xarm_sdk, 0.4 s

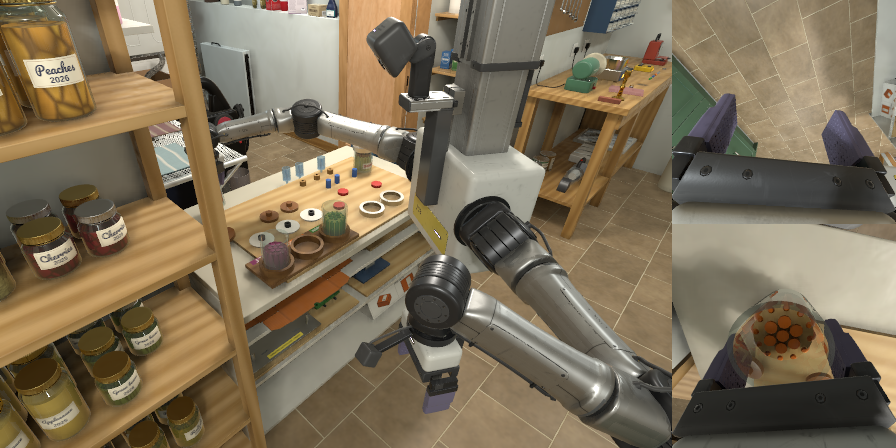R 673 -468 116, 11 0 -99, -60 -80 -7, 80. L 298 450 223, 0 0 -100, 0 -100 0, 94. Base. Camera 513 794 756, -18 -81 -56, -98 21 0
right.set_servo_cartesian([673.4, -468.2, 115.6, -176.1, -4.8, -37.5])
right.set_gripper_position(722)
left.set_servo_cartesian([298.3, 449.5, 223.2, -180.0, 0.1, 0.0])
left.set_gripper_position(850)
base.move(0.0, 0.0, 0.0)

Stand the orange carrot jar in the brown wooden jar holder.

right.set_servo_cartesian([623.0, -411.5, 177.7, -176.8, -6.8, -40.3])
right.set_gripper_position(594)
left.set_servo_cartesian([299.2, 448.6, 223.1, -180.0, 0.0, 0.0])
